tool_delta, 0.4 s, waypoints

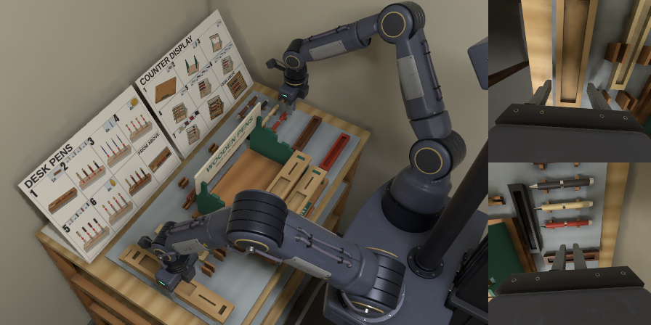R 157 1133 1096, 0 100 0, 53 0 85, 13. L -156 1187 524, 0 100 0, 54 0 84, 70. Base. Camera 2058, 0 79 61, 100 -1 0

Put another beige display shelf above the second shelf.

R500500500 L500500507500500500460 B500500500
